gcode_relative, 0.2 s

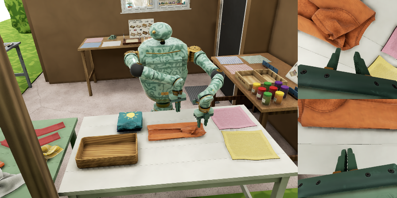R 383 64 880, 13 1 -99, 22 -97 2, 4. L 589 180 886, -11 0 -99, -24 97 2, 36. Base. Camera 1748 -192 1736, -88 3 -48, 7 100 -5

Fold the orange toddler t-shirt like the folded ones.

T1 G91 G1 X-9.2 Y23.5 Z-0.5 A0.8 B-0.6 C-7.2 S7.0
T2 G91 G1 X-0.1 Y4.6 Z-1.8 A-0.4 B0.4 C-6.1 S35.8
